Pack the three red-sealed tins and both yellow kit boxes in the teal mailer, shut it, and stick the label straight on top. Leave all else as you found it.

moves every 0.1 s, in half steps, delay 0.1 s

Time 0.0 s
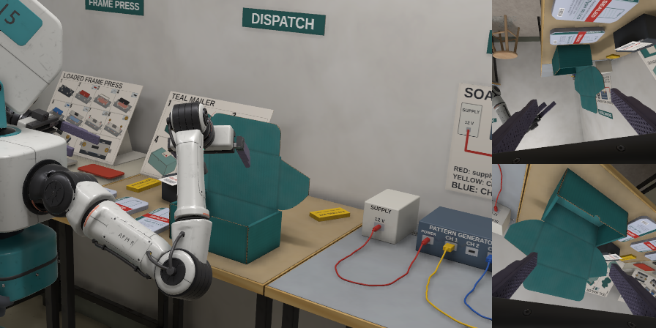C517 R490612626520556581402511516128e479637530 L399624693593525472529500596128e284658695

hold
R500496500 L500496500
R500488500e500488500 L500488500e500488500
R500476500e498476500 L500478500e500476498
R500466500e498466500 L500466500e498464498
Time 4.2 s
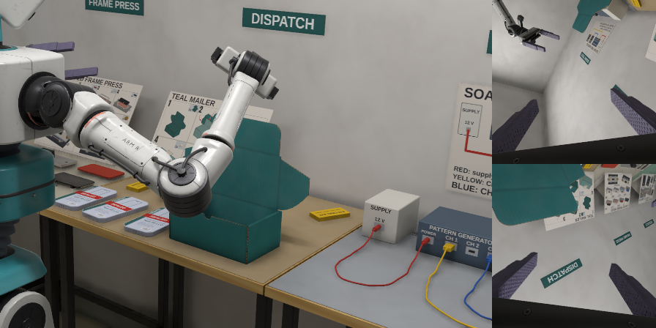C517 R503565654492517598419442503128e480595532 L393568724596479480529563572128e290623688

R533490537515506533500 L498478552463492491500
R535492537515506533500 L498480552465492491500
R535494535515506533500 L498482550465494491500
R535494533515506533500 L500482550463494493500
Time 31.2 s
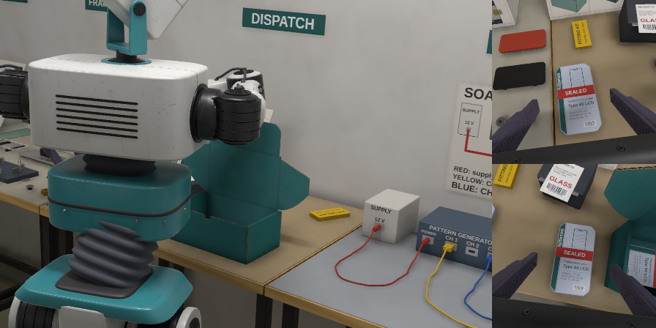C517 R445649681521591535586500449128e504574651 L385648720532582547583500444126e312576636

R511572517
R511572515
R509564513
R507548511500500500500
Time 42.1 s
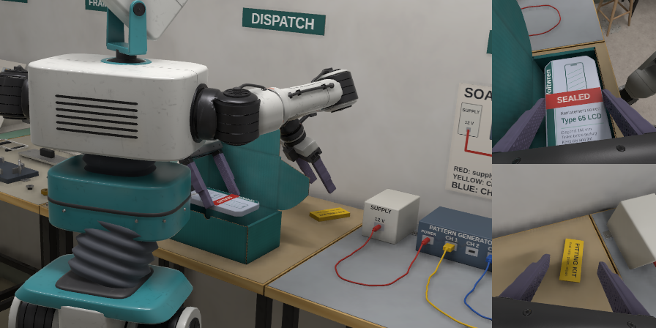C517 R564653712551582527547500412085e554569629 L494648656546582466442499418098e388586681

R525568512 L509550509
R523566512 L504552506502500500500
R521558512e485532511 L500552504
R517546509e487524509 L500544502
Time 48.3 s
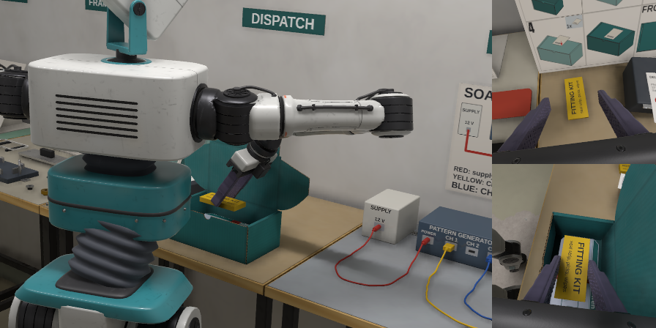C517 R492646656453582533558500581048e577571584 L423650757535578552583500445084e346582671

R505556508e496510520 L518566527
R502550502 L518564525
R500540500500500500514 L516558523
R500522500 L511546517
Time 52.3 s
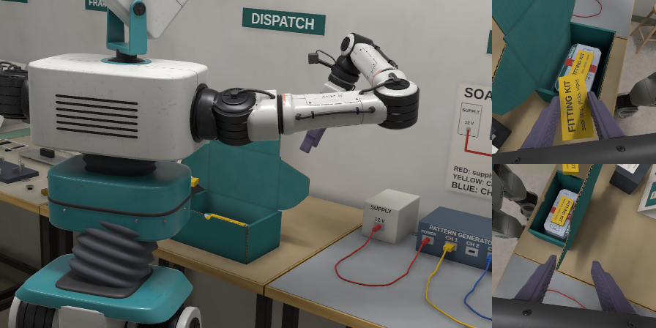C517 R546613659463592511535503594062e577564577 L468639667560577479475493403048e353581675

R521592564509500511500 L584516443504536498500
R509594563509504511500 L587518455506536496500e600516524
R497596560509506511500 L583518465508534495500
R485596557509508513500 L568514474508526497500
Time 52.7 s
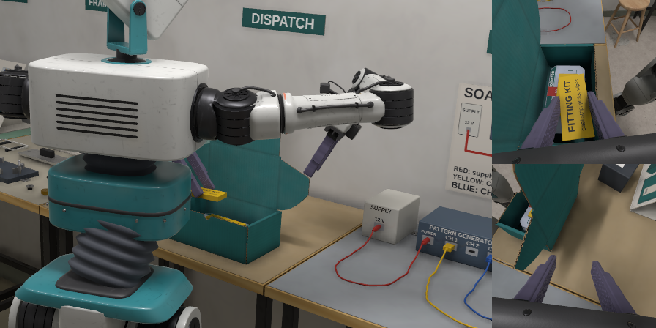C517 R548632672455588516536501593062e576567586 L486643657553577466449497414048e375585680

R478592554507510513500 L549510484506518498500
R481574542507510511500 L526504494504510498500
R484554529507508507500
R491530517
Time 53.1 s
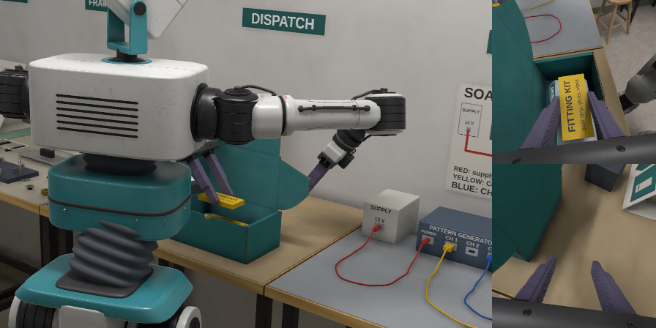C517 R544648681448582523541500591062e575573593 L493644655551578464442500419048e384587680

hold
hold
hold
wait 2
L506518503
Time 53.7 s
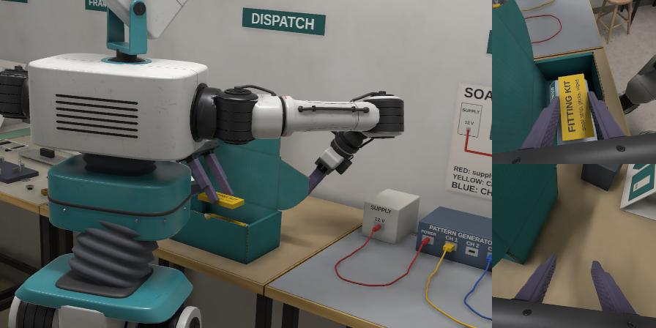C517 R544650682448582524542500591062e575574594 L493644655551578464442500419048e384586680

L511536507
L511546507
L508548505
L504544502
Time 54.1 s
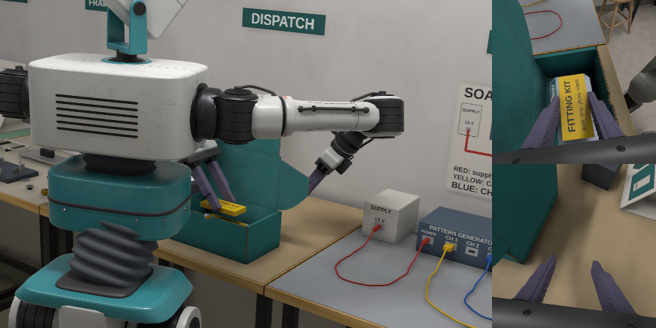C517 R544650682448582524542500591062e575574594 L495652656551578463442500419048e386592679

L502536502500500500514e506510498
L500520502e502502500
hold
hold
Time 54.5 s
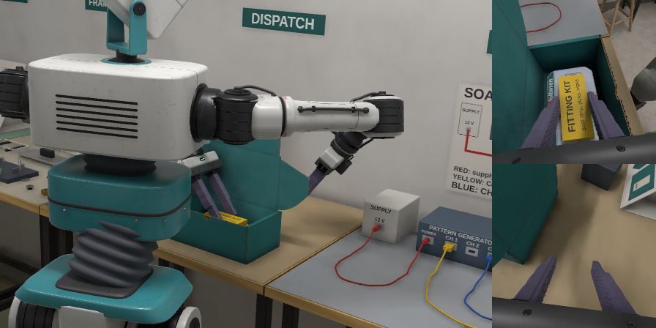C517 R544650682448582524542500591062e575574594 L496658656551578463442500419048e387594679

hold
hold
hold
hold
L498468496
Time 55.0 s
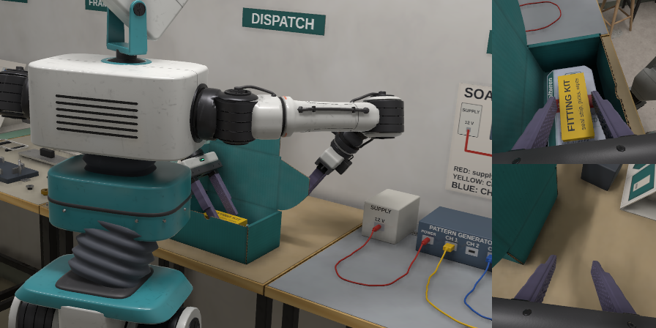C517 R544650682448582524542500591062e575574594 L496658656551578463442500419062e387594679

L494436497500498500500
L478418502502492502500
L459414509504484504500
L440422527504480504500e428440504
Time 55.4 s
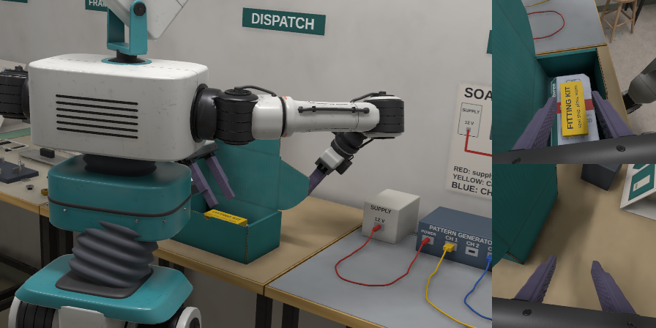C517 R544650682448582524542500591062e575574594 L491642657553579469448501415062e380584681

L429434542504478504478e421446496
L424442552502482502500e419458489
Re500496502 L423450561502486502500
L423458567500490502500
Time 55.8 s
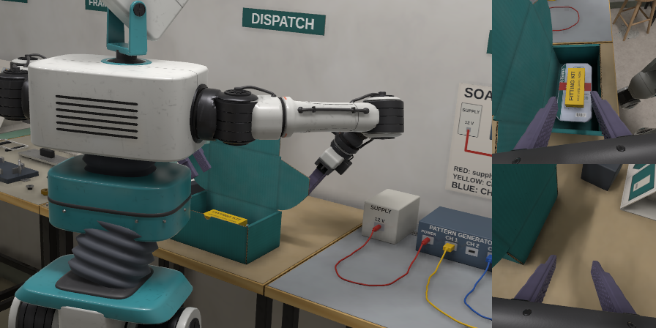C517 R544650682448582524542500591062e575574594 L474628668555581479461503408039e362574679

L426462570500492500500
L428466574500494500500
L430468576500496500500
L430470578498496500500
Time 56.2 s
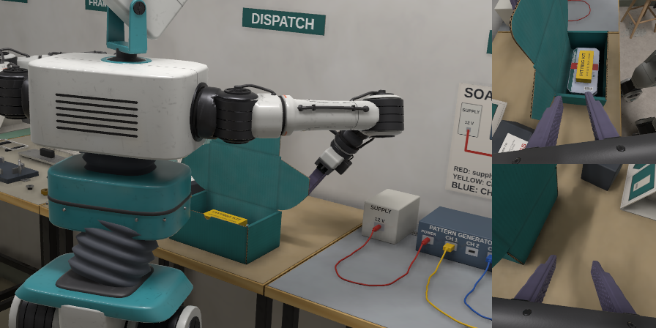C517 R544650682448582524542500591062e575573594 L460621682556581482465503406040e351573675

L428470578
L430470578500496502500
L430470578500496502500
L432468578498496502500e494484495
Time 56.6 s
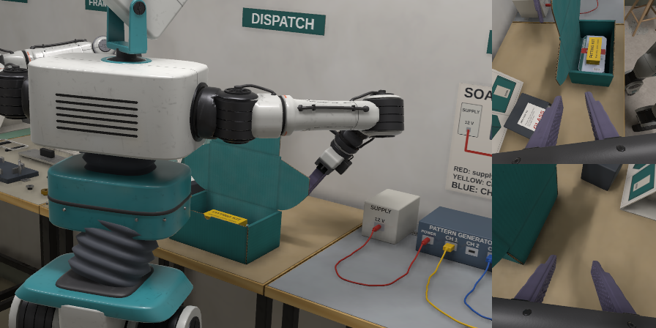C517 R544650682448582524542500591062e575573594 L442613702557580483468502405040e343572671

L432466578498494502500e500480500
L432464578500492504500e506482503
L434466572500492504500e510482505
L447472559498494504500e514484505
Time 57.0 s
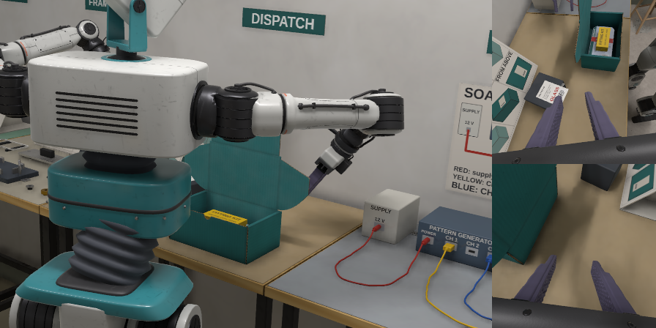C517 R544650682448582524542500591062e575573594 L427605718556581485473501404040e344568671

L463478541498496504500
L482488522
hold
hold
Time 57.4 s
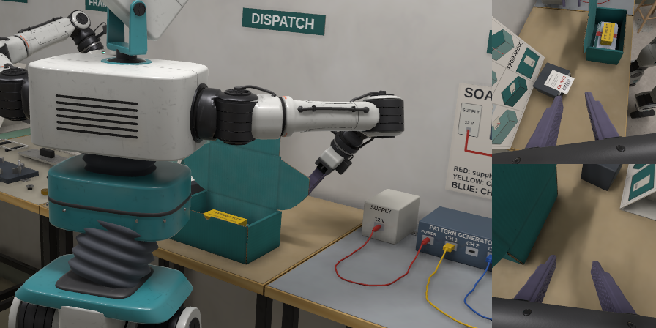C517 R544650682448582524542500591062e575574594 L422602724555582485474499403040e347566672

hold
B500500499
B500500491
B500500476
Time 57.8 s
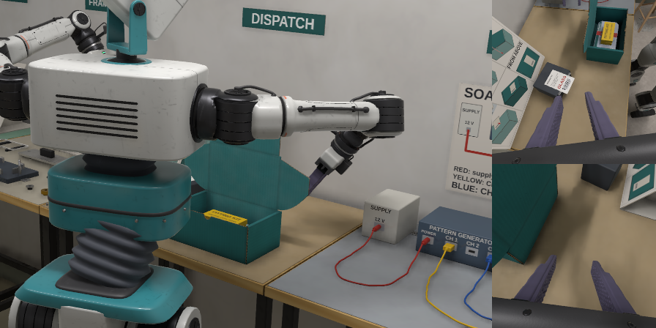C517 R545650681449582524543500590062e575574592 L423602724555582484473500404040e348566673

R504500498 B500500460
L504500500 B500500448
R502500498 L504500500 B500500439
B500500434
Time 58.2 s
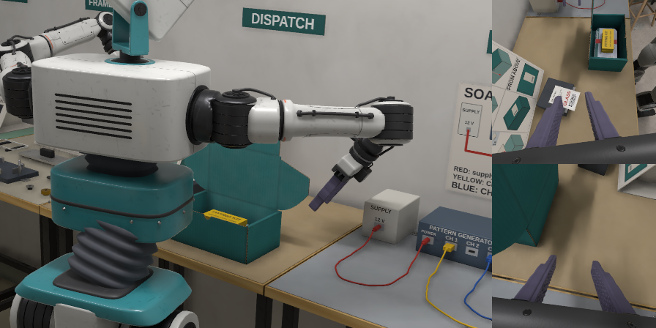C517 R560650663453582532556500583062e576574571 L446602725552582476459500409040e364566686

B500500434
L500500500 B500500439
B500500448
B500500461
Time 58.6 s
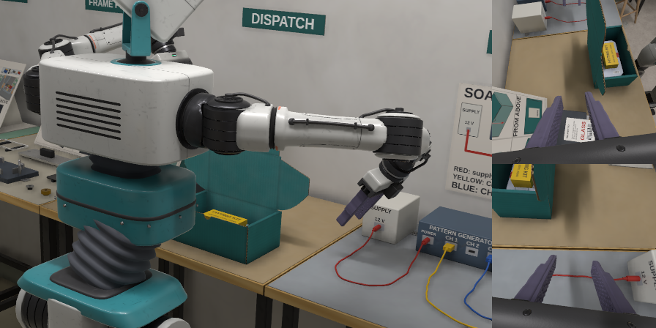C517 R573650641459582540569500572062e574574550 L472602721547582468444499417040e381566696

B500500476
R498500502 L498500502 B498500491
R498500504 L496500502 B489500500
B474500501
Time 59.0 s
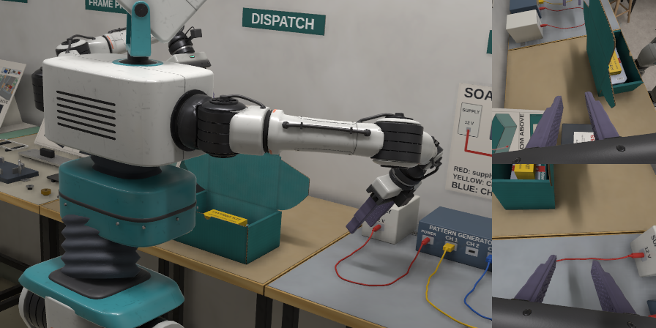C517 R576650633461582542573500568062e571574539 L480603719545582465439499421040e391566700

B459500500
B450500499
B448500499
B453500500
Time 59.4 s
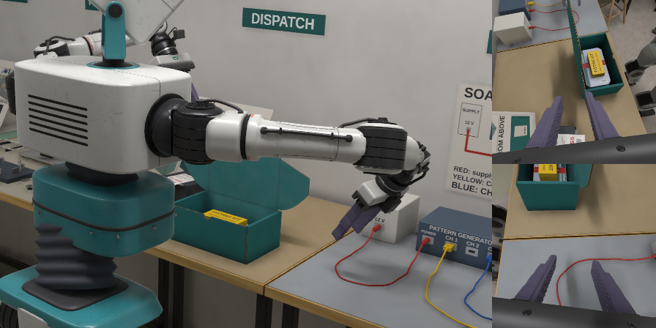C517 R564650618461582542573500568062e561574527 L468602704545582465439500421040e381566687

B463500500
B478500500
L502504502500500500500 B491500502
B493500510
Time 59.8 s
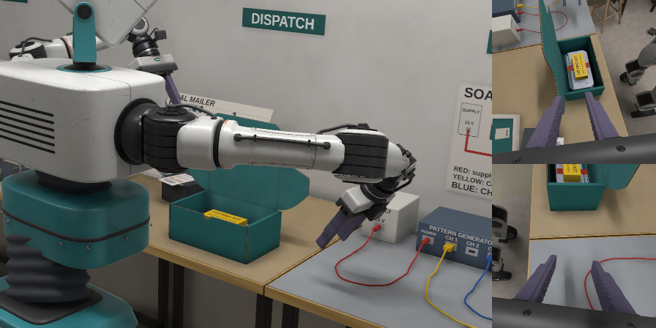C517 R556649607462582542573499568062e551574513 L459602692546582465439500420040e369566673

B489500516
B489500514
L498496498
hold
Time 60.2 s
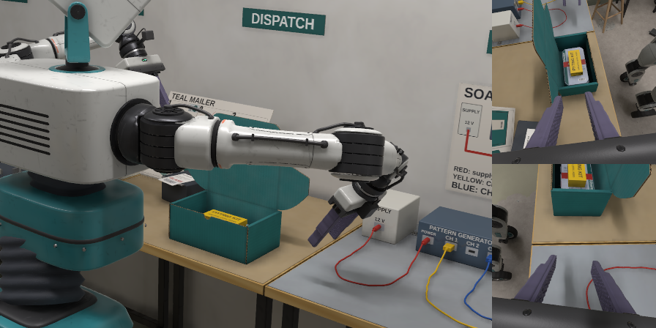C517 R551649609460582541571499571062e550574515 L451602691547582467442500418040e363566668

hold
hold
hold
hold
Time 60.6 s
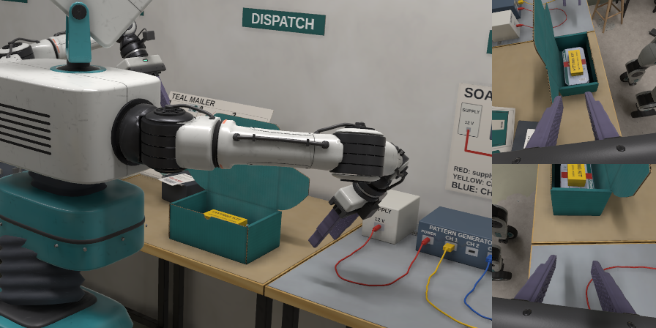C517 R551650609460582541571500571062e550574515 L452602691547582467442500419040e363566669

hold
R497484518500498500478 L513522517
R497466540500494500500 L527544536
R497454560500490500500 L536566549
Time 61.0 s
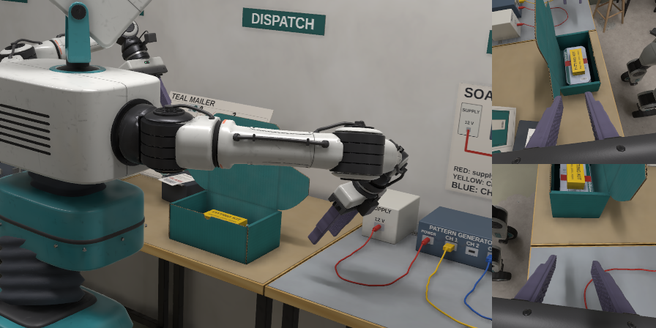C517 R551646613459582540569499572052e550573519 L455607695547582466442500419040e368568669

R494446569500490500500 L538576551
R492438573500490500500 L529568538
R494438573500488500500 L516552523
R494440571500488500500e481478590 L507530511
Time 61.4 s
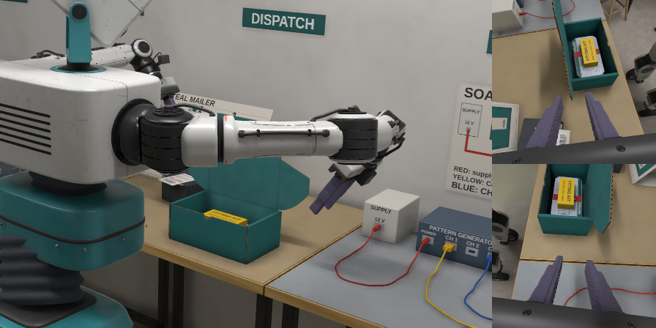C517 R550633629456582536563500578040e549570537 L461622703546582466442499419040e381573669

R494444569500490500500e475478590
R494456555500494500500e476486574
R495470537500496500500e480492552
R500484520e488494527
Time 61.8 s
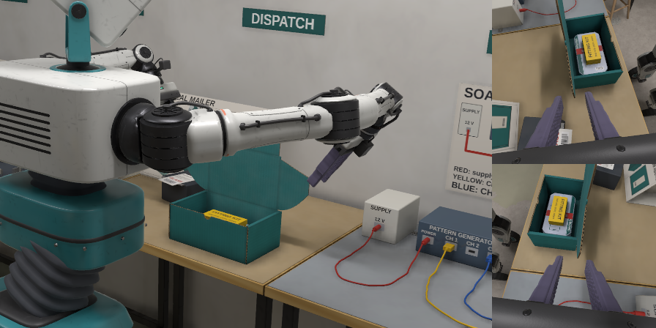C517 R549624640453582533558501581040e545567551 L461623703547582467442500419040e381574669

hold
hold
hold
hold
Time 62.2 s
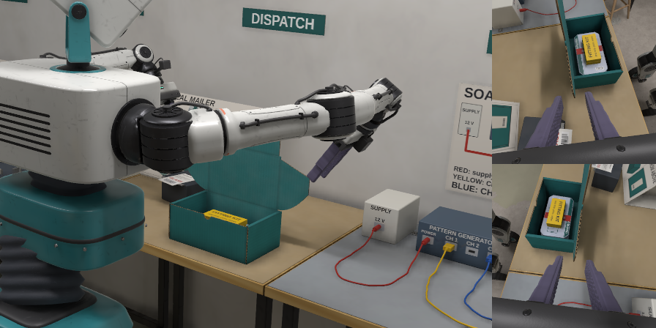C517 R549622642453582533558500581040e543566554 L462623703547582467442500418040e381574669

hold
R502500500
hold
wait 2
R493516507500498500500 L510516495
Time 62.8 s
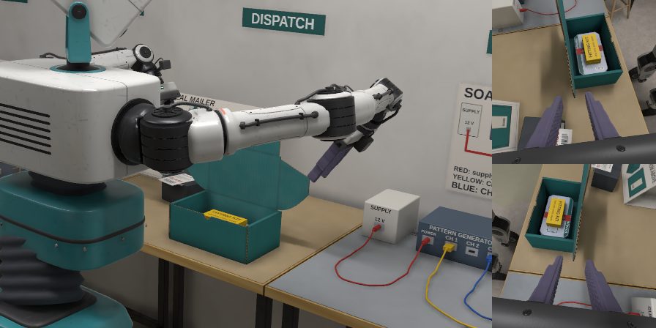C517 R549622642453582533558500581040e543566554 L462623703547582467442500418040e381574669

R483532513500498500494 L517530489500498500494
R477540518 L523538484
R477538516 L521538484500500500500e504510500
R481532514 L519534486
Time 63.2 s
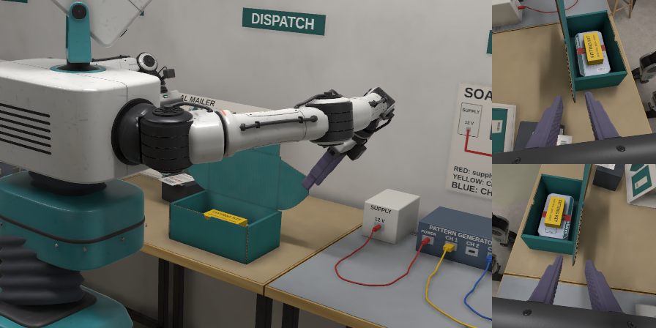C517 R545630645453582533557500582034e543570556 L466630700547582467443500418034e381577669

R487528511500500500494 L515524491500500500494
R493514507 L507514493
R496504500502502500494 L502504498500498500494
R498500496502506500500 L498500498500494500500
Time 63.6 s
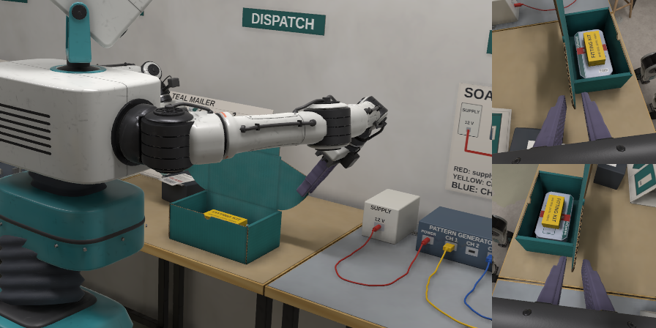C517 R543634647453582533557500582021e542571557 L468634699547582467443500418022e382578669

R498500494500508500494 L498500496500492500494
R498500494500512500500 L496502494500488500500
R493500493500516500494 L493502493500484500494
R491498491500518500500e513480459 L493500489500482500500
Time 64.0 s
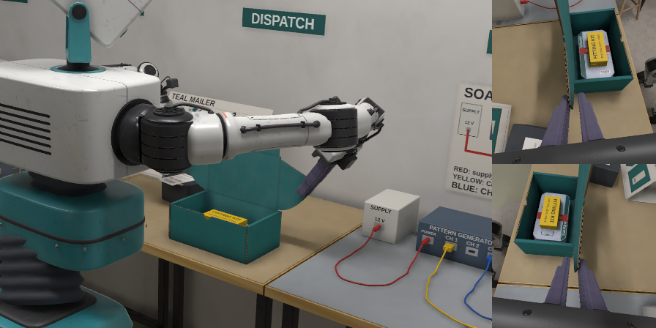C517 R542634645457582538565500576009e545570550 L467634698550582472451500413010e375579669

R489498491500522500497e512478457 L495498486500478500497
R487500489498528500500 L493498485500472500500
R485500487500532500497 L492498481500468500497
R483500485500534500500 L494500476500466500500
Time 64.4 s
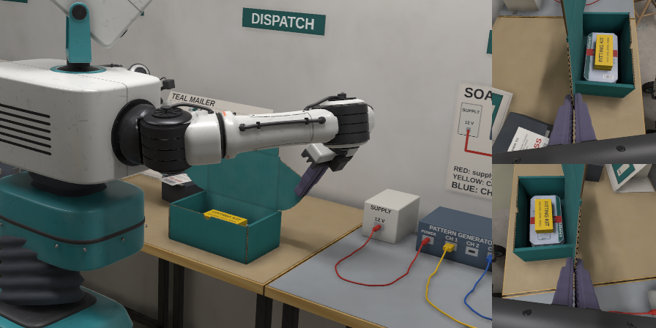C517 R539634643464582544577500563002e548567542 L466634695554582481467500406003e367578669

R483500487500536500500 L494500478500464500500
R483500489500536502500 L496500478498466500500
R481500490500536502500 L498500478498466500500e473482494
R481500492498536502504 L500500478498464500504
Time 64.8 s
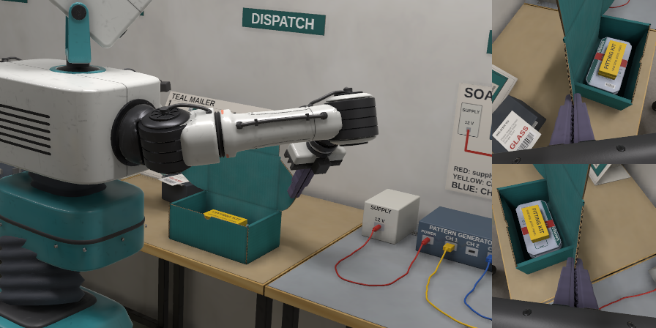C517 R535634641477582553592499540002e549563533 L465634690557582497493501400002e356577667

R481500494498536502500 L500500478498466500500
R479500494498536502500 L502500478498466500500
R478500496498536500500e494480504 L504500478498466500500
R478500498498534500500e497496510 L506500477498466500500
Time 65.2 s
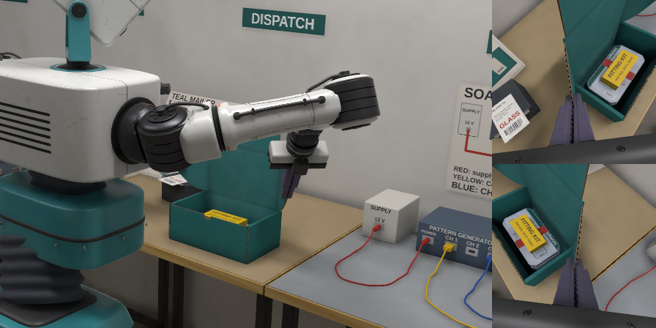C517 R531634639492582557599499514002e548555530 L465634685556582513521501402002e353573667

R478500498498534502500e497502516 L506500477498466500500
R478500500498536502500 L508500479498466500500e529490508
R478500502500536502500 L510500479498466500500e537492509
R478500504500534500500 L512502479498466500500e541496509
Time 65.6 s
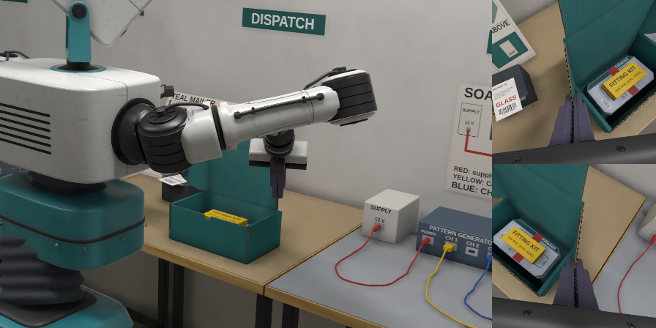C517 R526634639508582557599500487002e547554534 L467634680551582527546501411002e357572668

R478500506500534500500 L512502481498466500500
R479500508500534502500 L512500481498466500500
R479500510500534502500 L515502483498466500500
R479504508502534500500 L515504483502466498500
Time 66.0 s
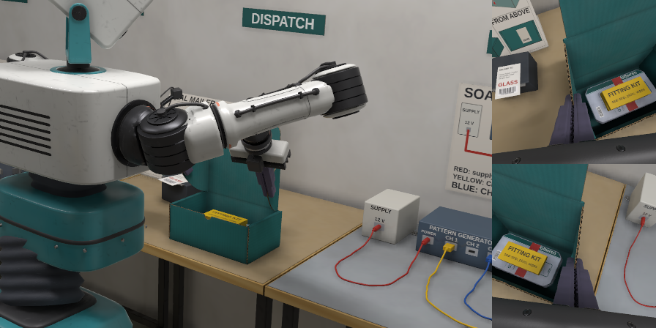C517 R521634641523582553592500461002e544553544 L469634676542582540568501427002e367572669

R478506506506534498500 L515506483506468496500
R480510504512530495500e475502556 L512512481509472491500
R482516499515524491500e476508552 L508516481513476487500
R485522493521514486500 L501522482521486484500
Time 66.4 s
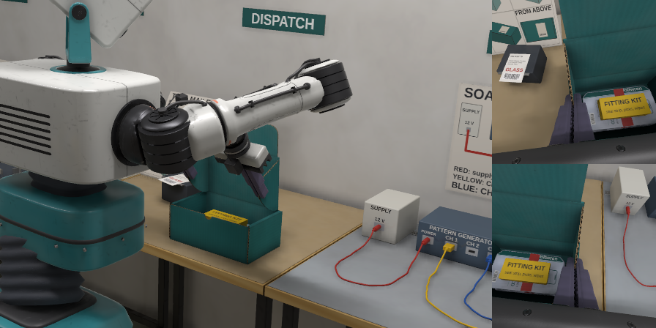C517 R516636642541575552578501438002e538554560 L472636672535575556585500448002e383575669

R489526489525506482500 L493526485525496482500
R491528487527500482500 L491528487527502482500
R493528487525498482500 L489528489527504484500e506534496
R497528488520494480500e496556518 L489528491525506486500e502532496
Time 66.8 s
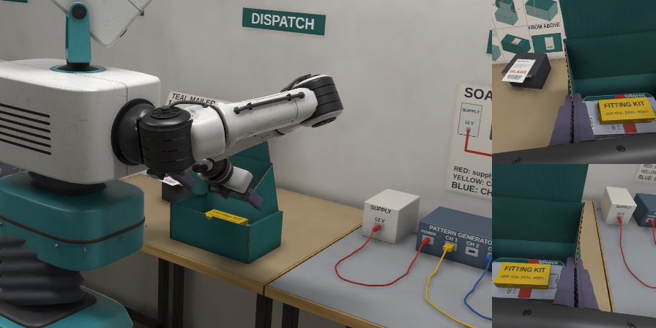C517 R514641640551557565577503437002e537562565 L471641670543558570586498449002e385582668

R499526488518490480500e502564504 L488528495525510488500e496534494
R501520490513490483500e505552494 L490522497519510492500e494524497
R501514492505492490520e505534490 L492516499512508497500
R500506496501496494500 L494508499504506500500
